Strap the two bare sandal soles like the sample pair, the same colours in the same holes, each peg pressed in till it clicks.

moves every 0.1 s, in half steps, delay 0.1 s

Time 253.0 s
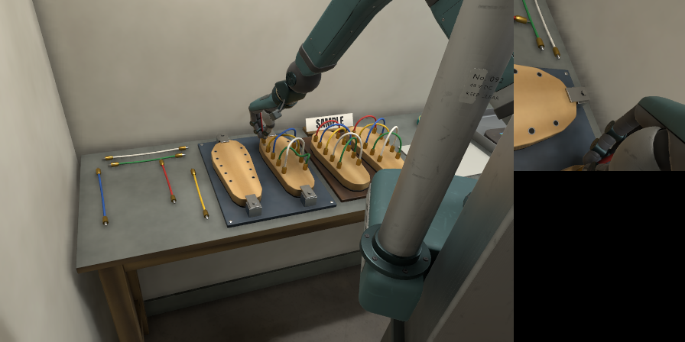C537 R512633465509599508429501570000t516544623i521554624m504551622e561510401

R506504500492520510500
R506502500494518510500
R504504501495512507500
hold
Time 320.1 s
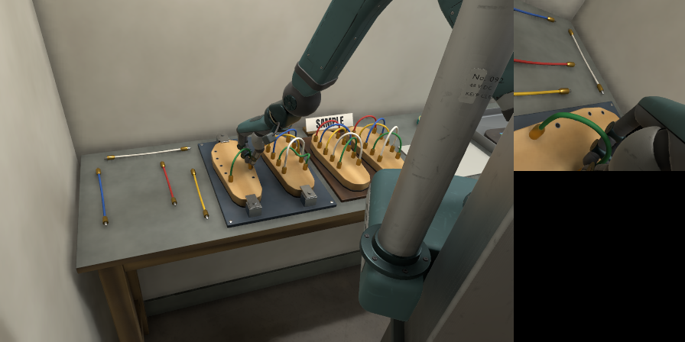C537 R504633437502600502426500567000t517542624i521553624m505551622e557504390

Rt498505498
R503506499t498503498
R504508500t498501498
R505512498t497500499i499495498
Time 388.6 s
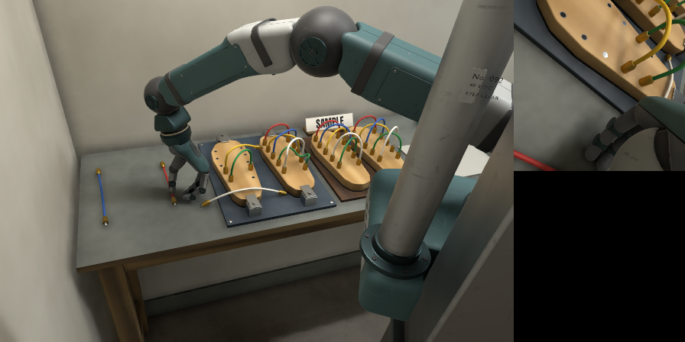C537 R463645418462590480592540505017t515530625i522562625m504562625e527543387

Rt501506499i500497500m500496499
Rt501506499i500497499m500496499
Rt501506499i500496499m500496499
Rt501505499i500496499m500496499
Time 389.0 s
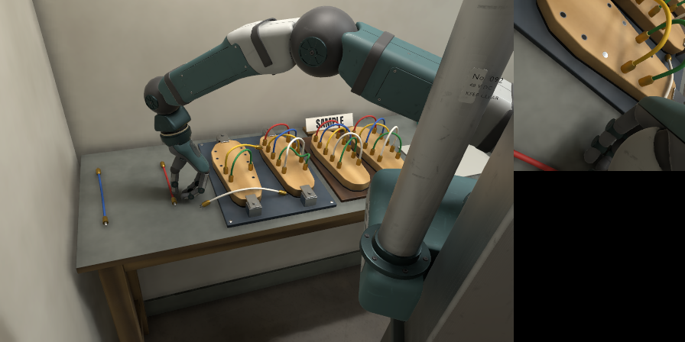C537 R463645418462590480591540505006t516537624i522559625m504557624e527543387

Rt500503500m501496499
Ri499497499m501496499
Ri499497499m500496499
R500498500i499497499
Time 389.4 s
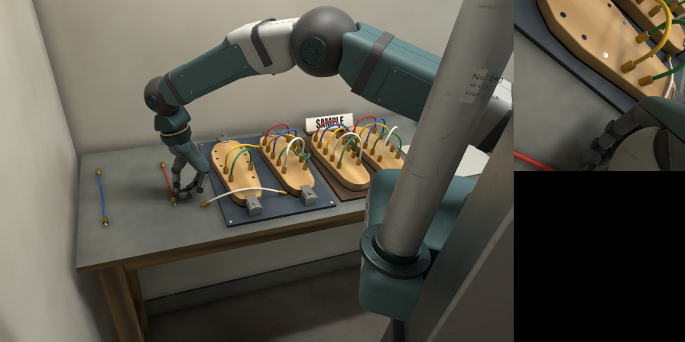C537 R463645418462590480591540505000t516541624i521555624m505552622e527543387

R500482500500498500500i500497500
R502466501499496502500i500497500
R506458502498486506500i500496499
R509464505496474509500i500497499
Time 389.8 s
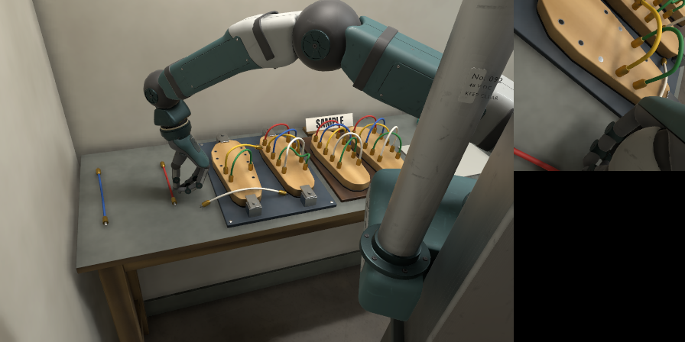C537 R464641418461590479591541507000t516540624i521552624m504550622e527541386

R509474505496466511500
R509482505496462511500
R509486505496462511500
R510488506498462512500
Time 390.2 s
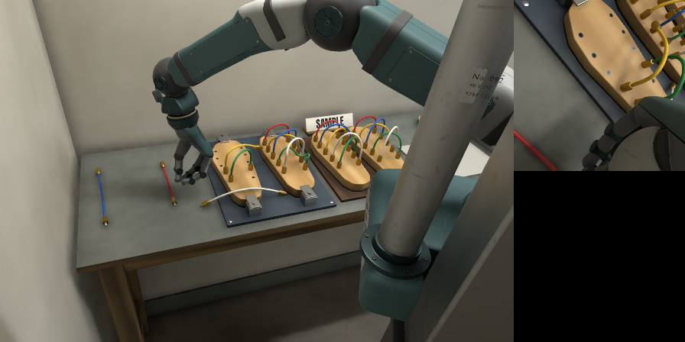C537 R465636419460586468585548524000t516540624i521551624m504550622e531533387

R510488506498462512500
R511488504499462513500
R509486504500462511500
R509488504500462511500
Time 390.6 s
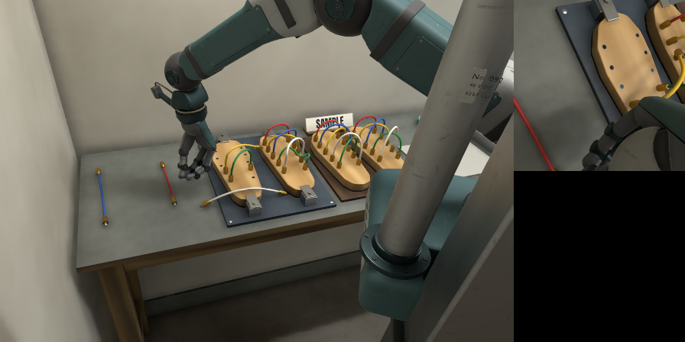C537 R468633419464582455568556547000t516540624i521551624m504550622e534528387

R507488505500462511500
R509488505501462509500
R507486505501462509500
R507488503503462510500
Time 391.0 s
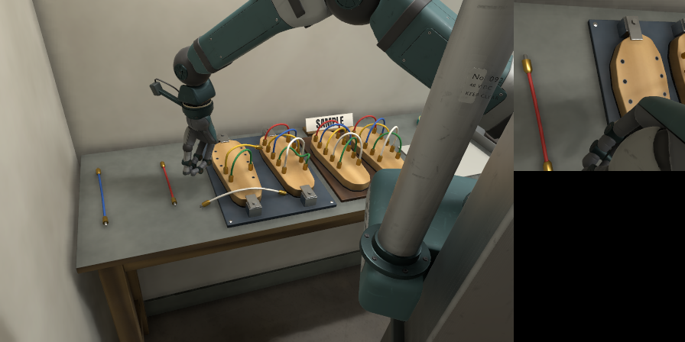C537 R469630420472580446549560564000t516540624i521551624m504550622e536524388

R507486503503462510500
R507486505503462508500
R507488505503462508500
R507488503503462508500
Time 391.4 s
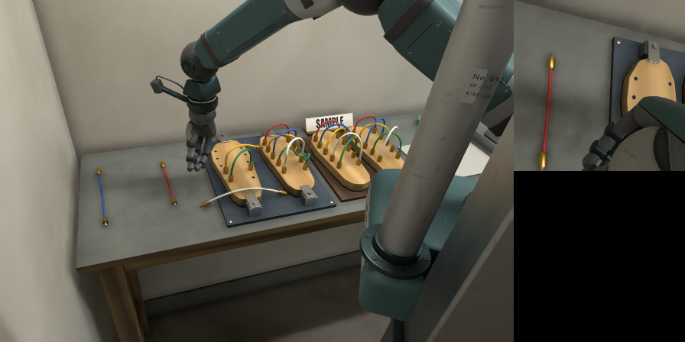C537 R471628421483580442525561575000t516540624i521551624m504550622e539520388

R507486503505462508500
R507486503506462507500
R507486503506462507500
R506488502507462505500
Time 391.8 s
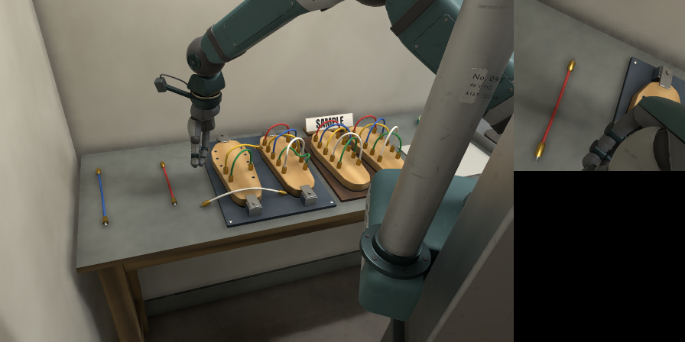C537 R473625421495581442500558581000t516540624i521551624m504550622e541517387

R506488500507462505500
R506486500507462505500
R508486501509462505500
R508488501509462505500
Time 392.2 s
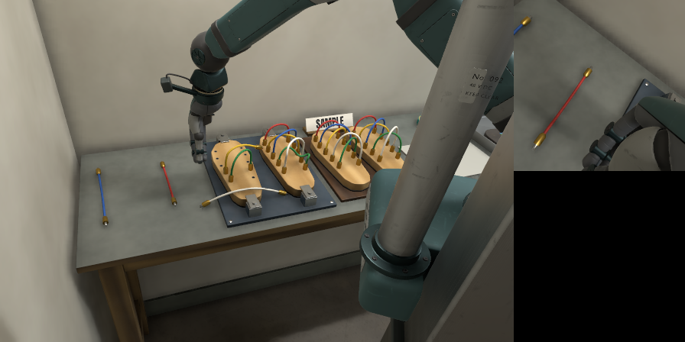C537 R475622422507584446476554581000t516540624i521551624m504550622e543514386

R506488500509462504500
R506488500509462504500
R507486498509462504500
R506486500509462504500
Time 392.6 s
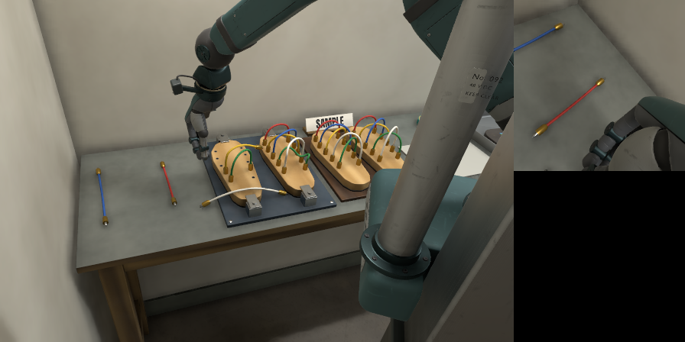C537 R477620422518588456453547574000t516540624i521551624m504550622e545511385

R507488498510462502500
R507488498512462502500
R507486498512462502500
R509486499512462502500
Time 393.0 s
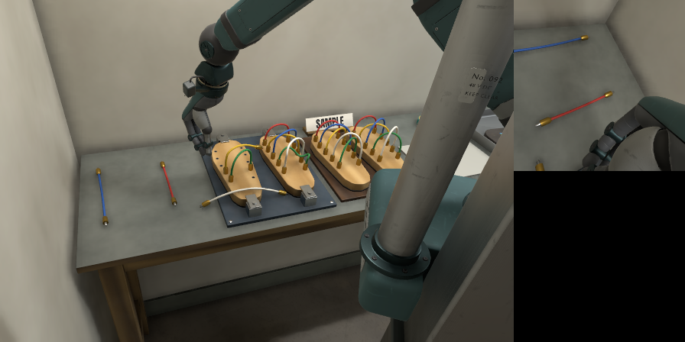C537 R479618423527591469433541562000t516540624i521551624m504550622e547508384

R509488499512464502500
R509488499513464501500
R507488498513464501500
R510488497515464501500
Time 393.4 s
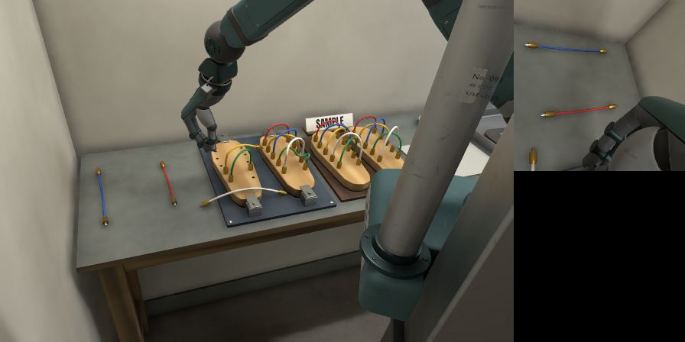C537 R480615423532594486418535545000t516540624i521551624m504550622e549505382

R516490498518466505500
R523490500520470510500
R536494501523480518500
R544500502525488525500
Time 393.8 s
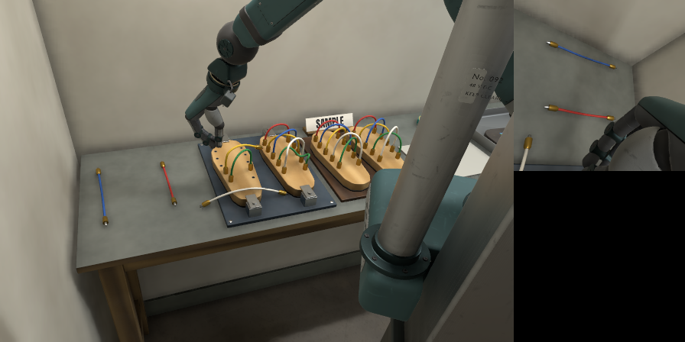C537 R484613424529596505408526529000t516540624i521551624m504550622e553500379

R551502502523498528500
R552504503523502530500
R552506503525504531500
R552508503525506531500
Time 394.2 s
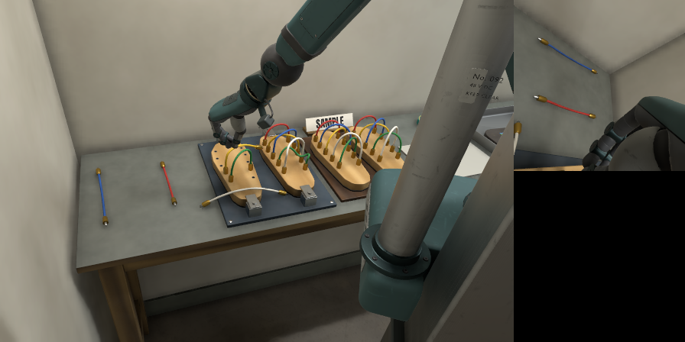C537 R493614425509597523405502530000t516540624i521551624m504550622e562494375

R550512504522508532500
R547518505518512532500
R539530504506518530500
R530540505494522528500
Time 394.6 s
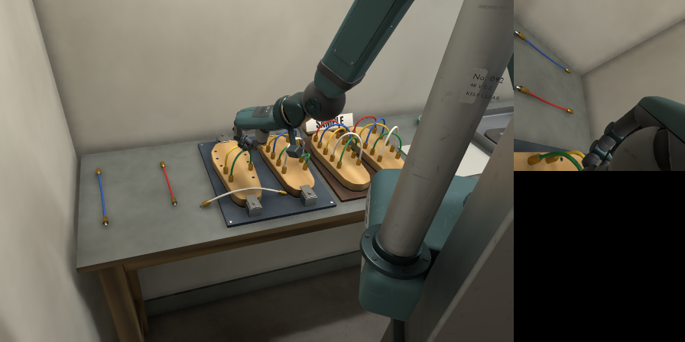C537 R503617425489593536410476535000t516540624i521551624m504550622e564493377

R519546505484524524500
R514548503479524520500
R509544504478522517500
R506538502482518514500
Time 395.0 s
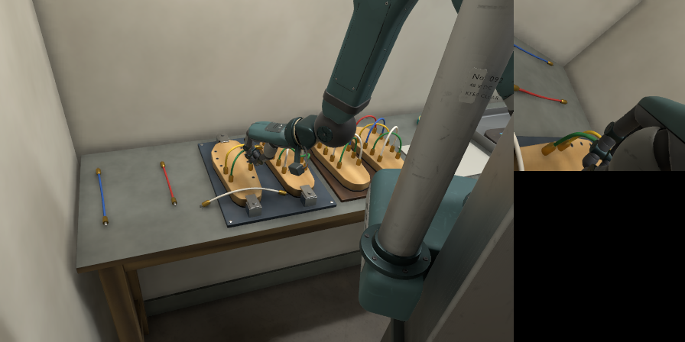C537 R506626426480594528422467553000t516540624i521551624m504550622e558499384

R504524501490510509500
hold
hold
hold
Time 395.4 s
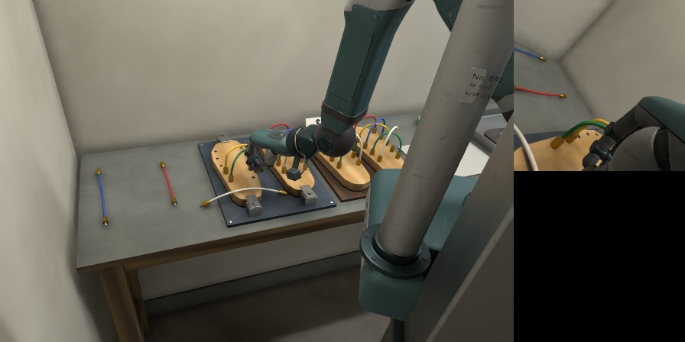C537 R506630426476594524427466560000t516540624i521551624m504550622e555504388

R510508495510498506500
R521518491520496510500
R527522487524496511500
R519516490518496509500
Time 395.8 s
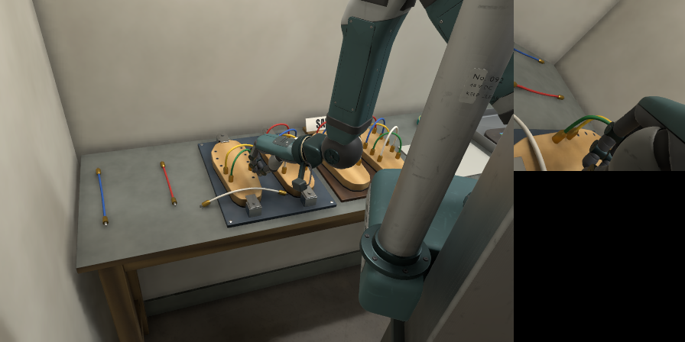C537 R509632425472591532428458555000t516540624i521551624m504550622e553507390

R510508495
R503502499504500501500
hold
hold
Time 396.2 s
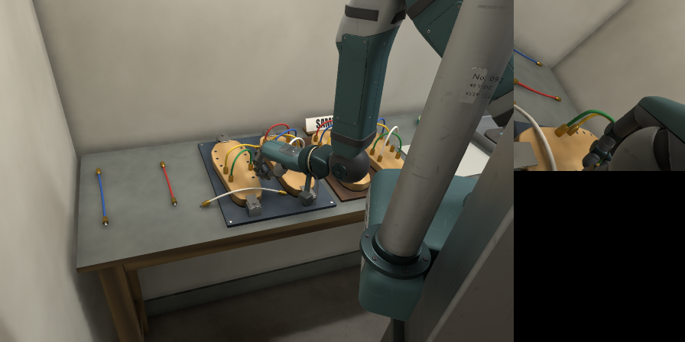C537 R511634424468587537429452551000t516540624i521551624m504550622e550513393

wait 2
R500484500497500497500t499491500i500512502m500514504
R499466502494500493500
R493448502491500490500
R484438502489498489500t500496500m500504500
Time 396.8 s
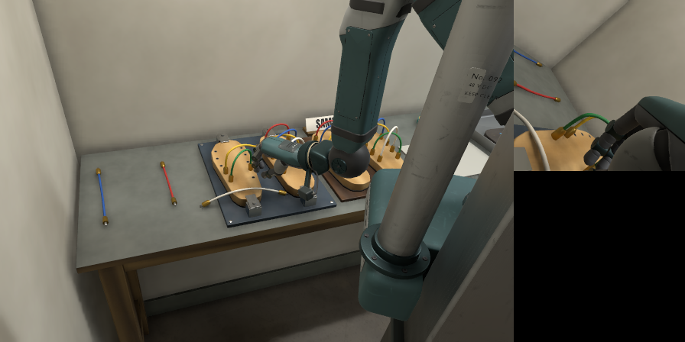C537 R510631424470589535428455552010t515534624i521559625m504560625e552508391

R466440504486496486500
R451450505483496483500
R438470506478494479500
R431486506477494476500
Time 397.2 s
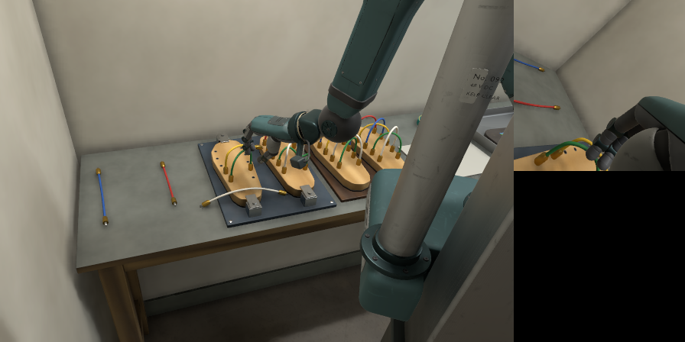C537 R505620425478594526423467555018t515531624i521563626m504563625e562496380

R429496505477494476500
R431500506477496476500
R438504504480498479500
R452508503485498483500
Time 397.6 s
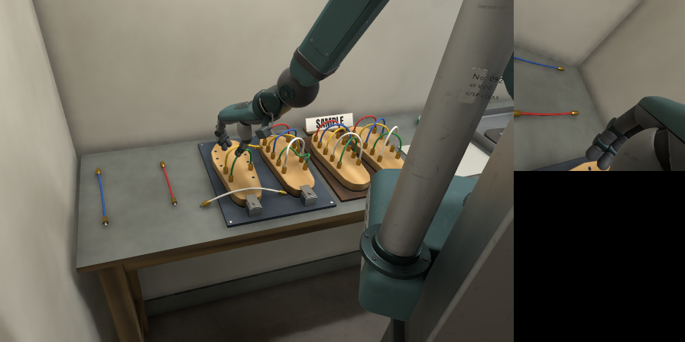C537 R491618426494599509417490555018t515530624i521563626m504564625e560496378

R472506500493498491500
hold
hold
hold
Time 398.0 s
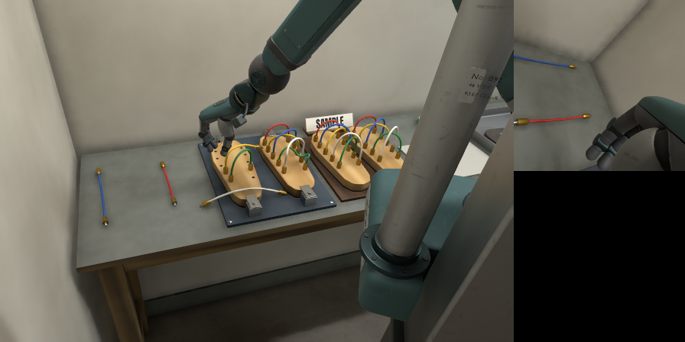C537 R484619426502600502416500554018t515530624i521563626m504564625e556499379

hold
hold
R500502500
hold
hold
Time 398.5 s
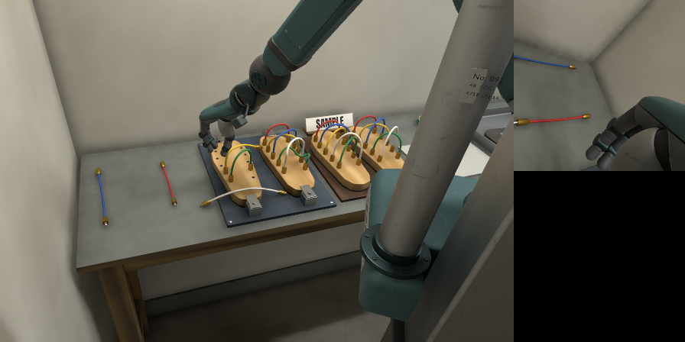C537 R485619426502600503416500554018t515530624i521563626m504564625e556499379

hold
R502514501
R503530503
R505538504500502500500
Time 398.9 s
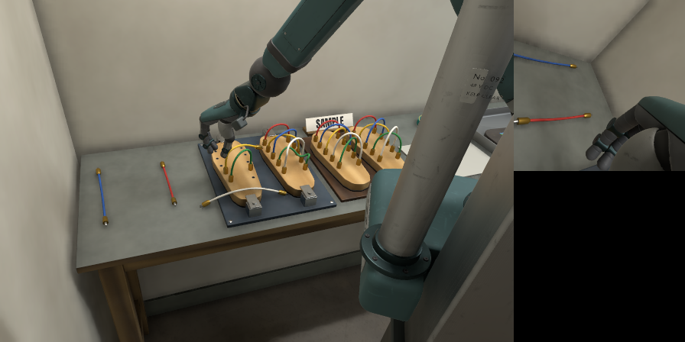C537 R485621426502600503416500554018t515530624i521563626m504564625e555499380

R504536506
R507534505500502500500
R508532507500502500500
R510530512500504500500
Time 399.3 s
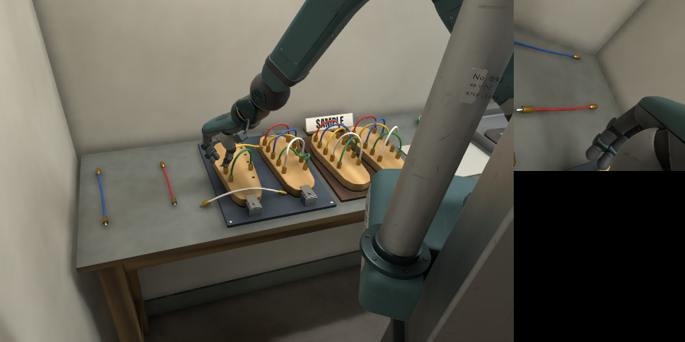C537 R486629427502600502417500555018t515530624i521563626m504564625e552503383

R514526520500506500500
R516524521
R514526518500504500500
R508530512
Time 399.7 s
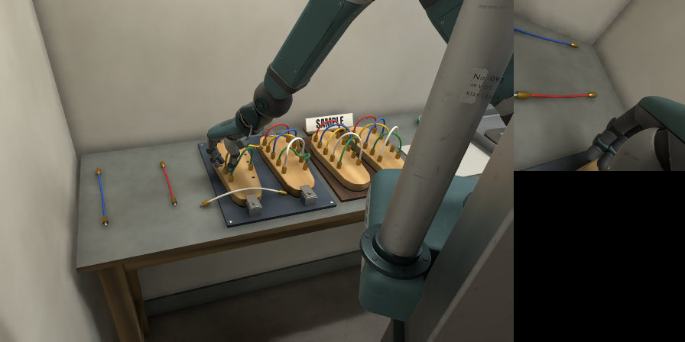C537 R488634431502600502419500558018t517530624i521563626m504564625e551506386

R504530506t498500500
R503522499t497499500
R503512499
hold
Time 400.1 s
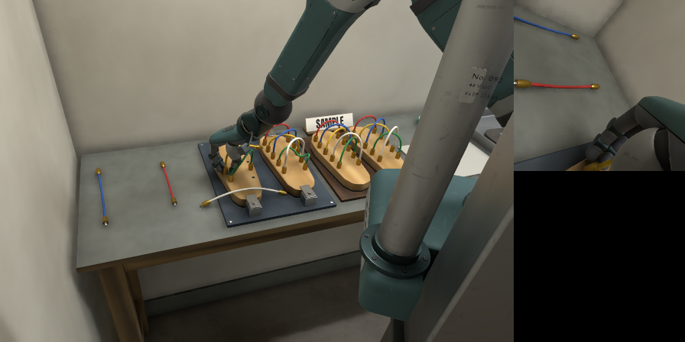C537 R489638432502600502419501559017t515531624i521563626m504564625e549510389

R503502499
Rt500504500i500494499m500496500
hold
Rt501504500i500494500m500496500
Rt501504500i500498500m500495500
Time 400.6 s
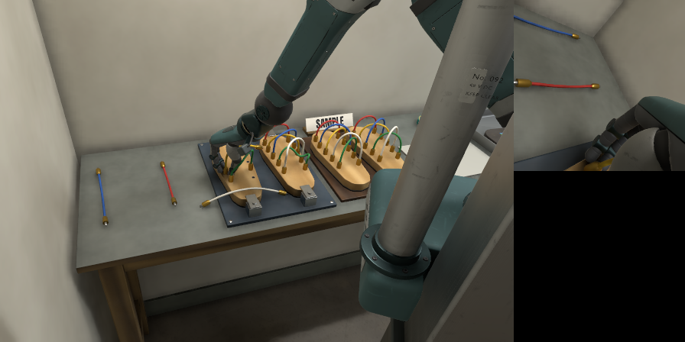C537 R489638432502600502419501559012t514534624i521559625m504561625e549510389

Rt501504500i500501500
Rt500504500i500502500m500495500
Rt500502500m500501500
Rt502515494i499488496m501494497
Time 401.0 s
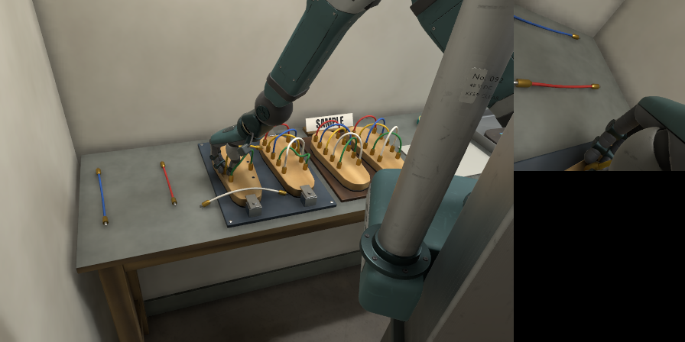C537 R489638432502600502419500559006t515537624i521559625m504557626e549510389

Rt504531485i498477491m501488494
Rt506541475i498470485m501483492
Rt505536480i496478489m501485493
Rt506537477i496486491m501484492
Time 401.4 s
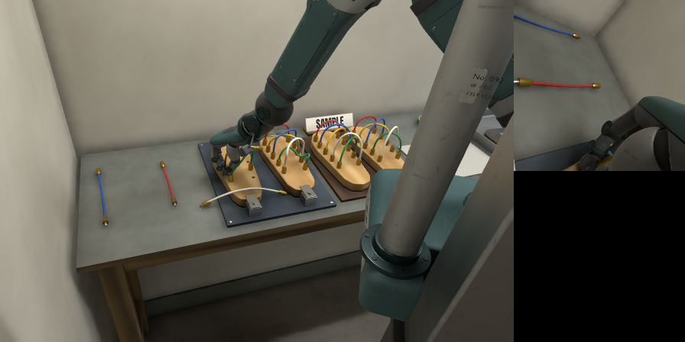C537 R490639431502600502419501559000t515543623i523545621m504557625e549510389

Ri498484491
Rt509538477i498483490m502483492
Rt509536477
Ri498483489
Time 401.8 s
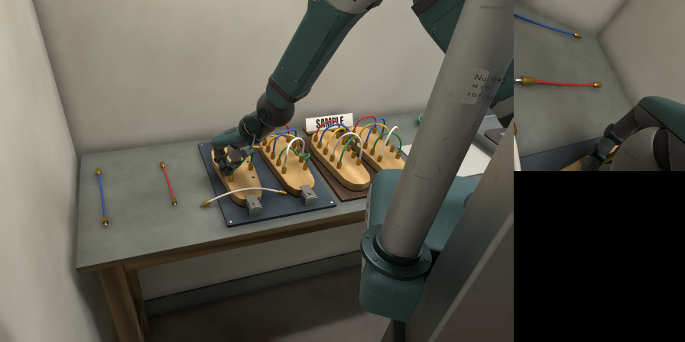C537 R490639431503600502419501559000t511545622i520545621m502550623e549510389

hold
Rt510535478
Rt508525487i499491495m502495497
Rt505503498i500506501m501504500
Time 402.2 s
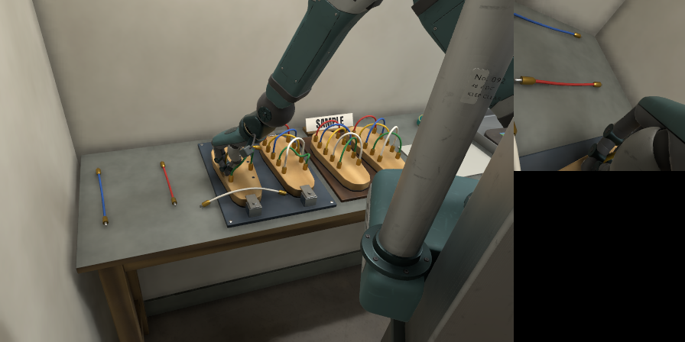C537 R490639431503600502419501559000t512546622i521544621m502549623e549510389

Rt504487502i501518504m501512502
Rt504484502i501520504m501513502
Rt505484503i501523506m501514503
Rt505486502i501526506m501514502
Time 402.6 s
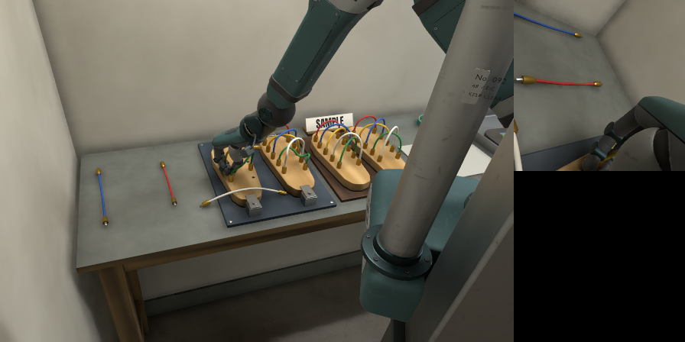C537 R491639431503600502419501559000t512538623i521547620m503555623e549510389

Rt504488502i501529507m502512502
R488500508t503490501i501532507m503507501
Ri499512502m501499500
Rt500503500i499495499m500499500
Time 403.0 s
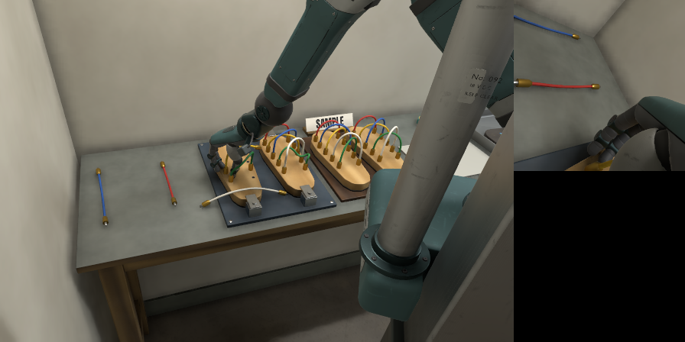C537 R489638432502600502419501559031t517526625i522573626m505569626e549510389

Rt500520495i499481496m499494498
Rt502536487i499472492m500490496
Rt505543478i499471488m500486494
Rt503529484i499482492m500490496
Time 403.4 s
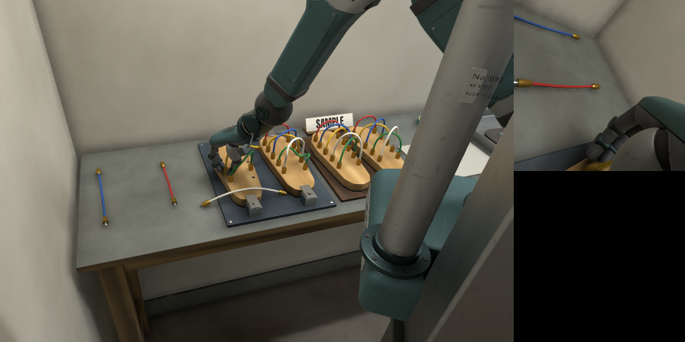C537 R489639432502600502419501559006t517540621i521559623m504564624e549510389

Rt500518491i500489496m500494498
R502498507t499511496i500493498m500496499
Rt498505499i501496499m500498500
Rt496499502i500499500m500499501
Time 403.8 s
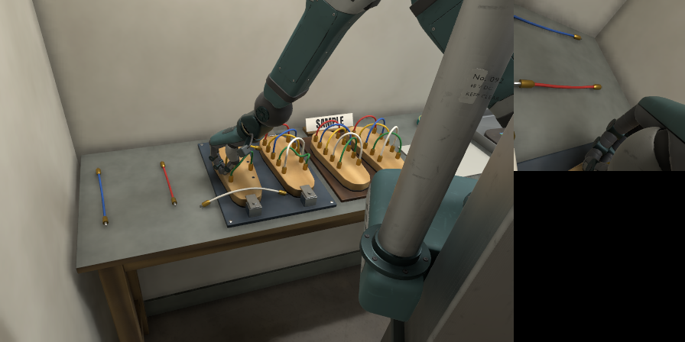C537 R489638431502600502419501559000t520547619i521557623m504561623e549510389

Rt496495503i500501501m500500501
Rt496494503i500501501
Ri500501501
R501500503t496497501
hold
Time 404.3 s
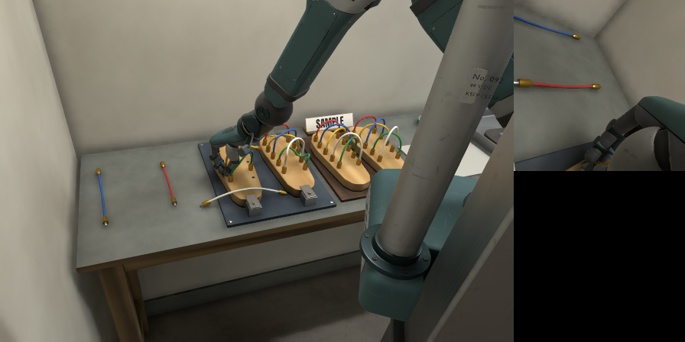C537 R489638431502600502419500559005t519541623i521559625m504561624e549510389

Rt497499500
Rt498496500i500502500m500501500
Rt498492501i500505501m500503501
Rt498490501i500506501m500504501
Rt499491501
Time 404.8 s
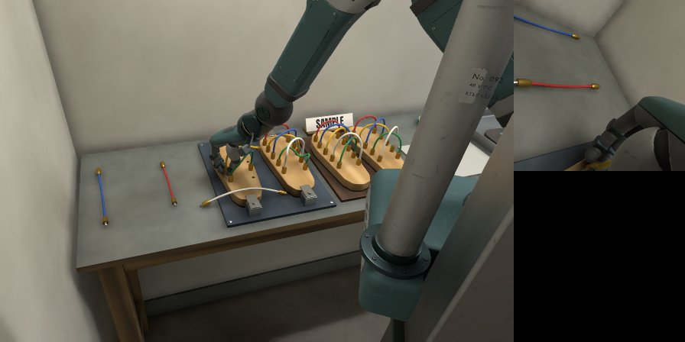C537 R489638432502600502419500559010t516536624i521561625m504562625e549510389

Rt499492500i500504500
Rt499494500
Ri500503500
Rt500496500i500501500
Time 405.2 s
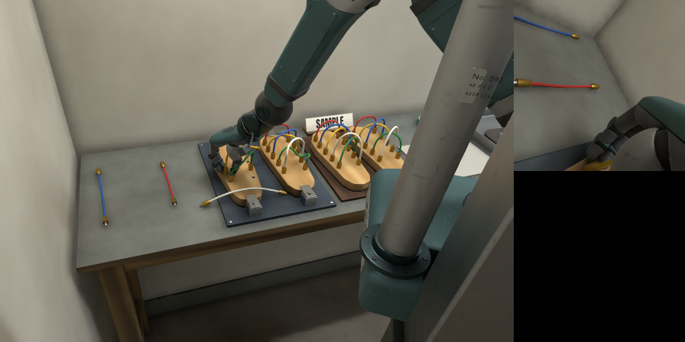C537 R489638432502600502419500559022t515528624i521566625m504565625e549510389

hold
Rt500497500i500499500
hold
Rt500499500m500499500
R501496498t500505499i500496499m500498499
R499482497t501509498i500494498m501497499
R495466492t500500501i500501500m500501500
R484450481500496500500i500503501
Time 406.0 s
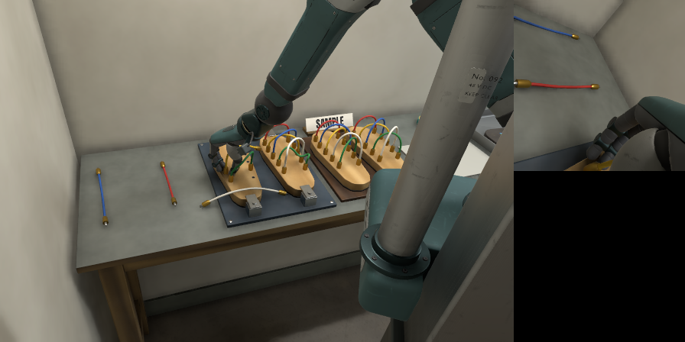C537 R489637432502600502419501559017t515531623i521563625m504563625e549509388

R477440472500492500500t499494502
R479424477501492498500
R489420489500492494500t500499500
R500448506501486485500t500501500
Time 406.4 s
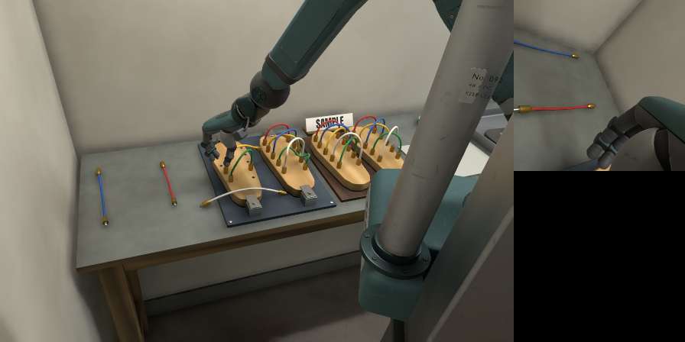C537 R485625428502600502417501555023t515528625i521566626m504565625e553502382

R507484520502480477500
R511506528502476473500
R514508531500476472500
R514506531500474472500
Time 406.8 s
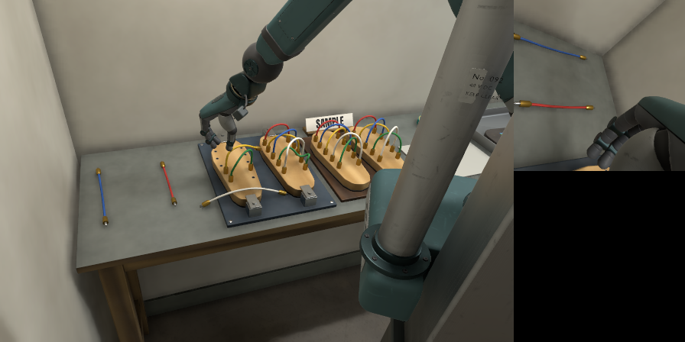C537 R487619431516599505411512544022t515528625i521566626m504565625e555500382

R514506531497474473500
R514508531497474475500
R516508532497474475500
R516506532494472476500
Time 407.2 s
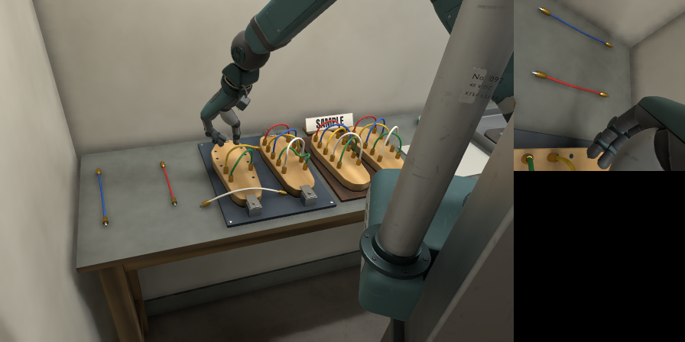C537 R490620437533594508409530527022t515528625i521566626m504565625e553505386

R514506531494472476500
R515508529492472477500
R516508530491472479500
R516508530491472479500
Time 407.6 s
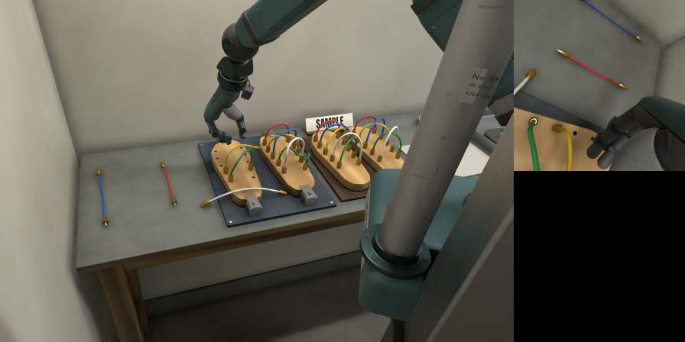C537 R494621443547588512412546507022t515528625i521566626m504565625e550511392

R516508532488472480500
R516508532487472482500
R515506527487474484500
R509504516491484490500
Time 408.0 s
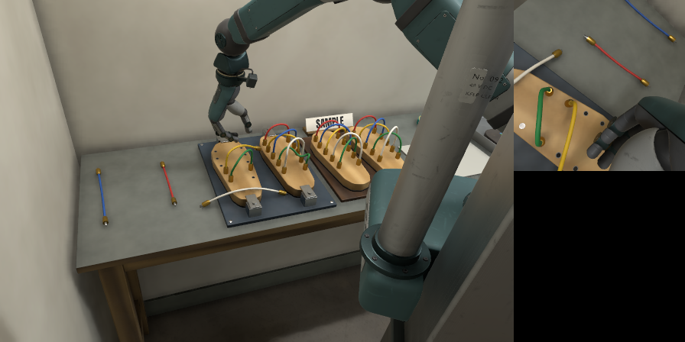C537 R497623450556582515420558486022t515528625i521566626m504565625e547519397

R504500506497494497500
hold
hold
R510514491
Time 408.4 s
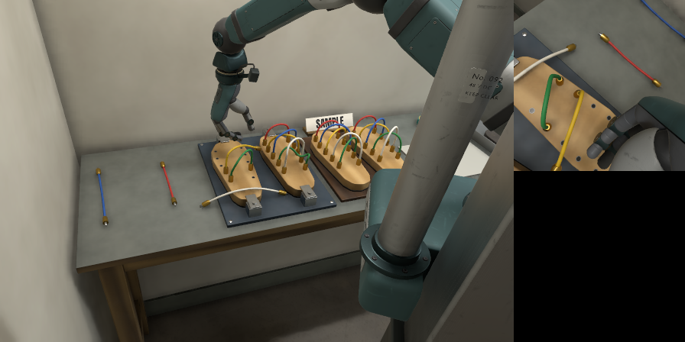C537 R499623452558580517424560477022t515528625i521566626m504565625e546522399

R520526482
R525530480
R522526483
R518522487
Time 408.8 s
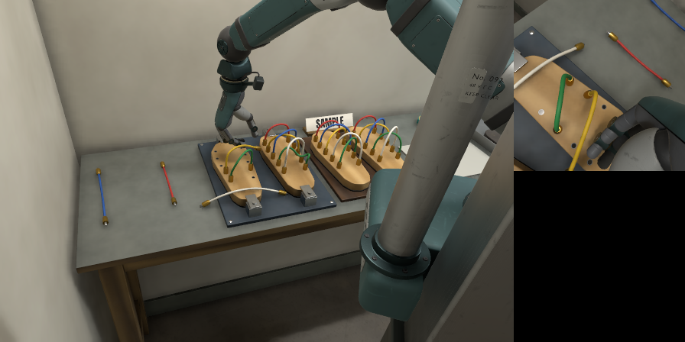C537 R502627449558580517423560478022t515528625i521566626m504565625e547521399

R512516490
R507508494
hold
hold
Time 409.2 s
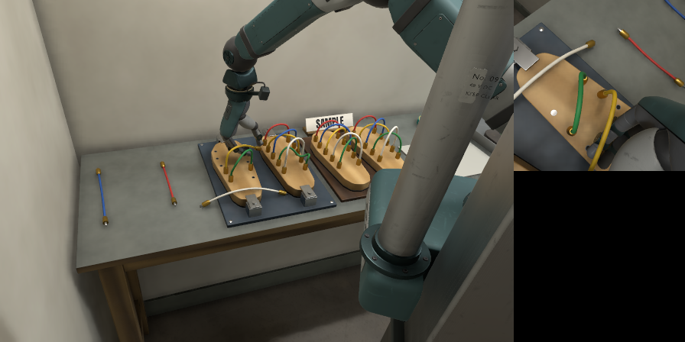C537 R505631447558580517423560478022t515528625i521566626m504565625e547520399

Rt500505500i501497500m500497500
hold
Rt500505500m500497500
Rt501506499i500497500m500496499
Rt501507499i500497500m500496499
